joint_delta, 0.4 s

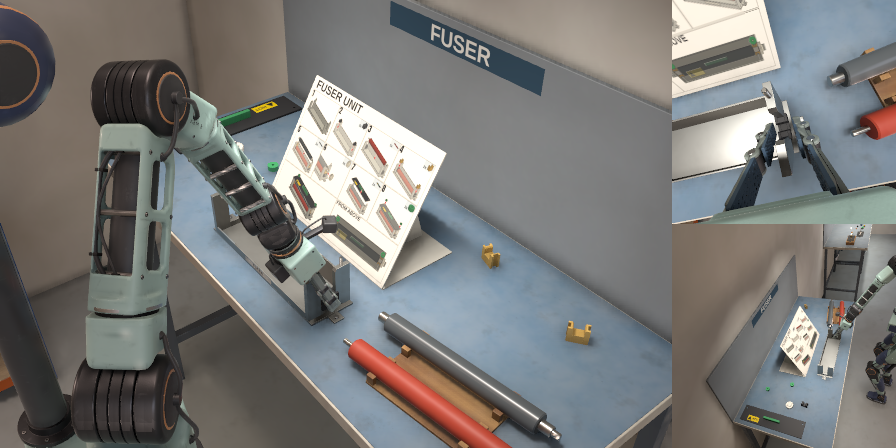R joints -63 32 -19 122 -31 8 66, 416 326 46, 40 10 -91, 23 -97 0, 31. Torso joints 389. Base. Camera 38 -643 1013, 31 73 -61, 92 -40 -2

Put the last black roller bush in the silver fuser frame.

R521414535508515576465506 B500500500
